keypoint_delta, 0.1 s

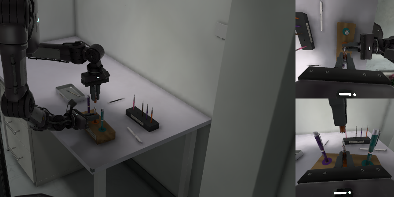R -185 923 1478, 71 21 67, 69 0 -72, 10. L -185 823 1477, 0 100 0, -84 0 -55, 11. Base. Camera 998, 3 48 87, 100 -6 0

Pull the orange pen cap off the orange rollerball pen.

R500500500505500494493500507 L504500503510499512493499500 B500500500
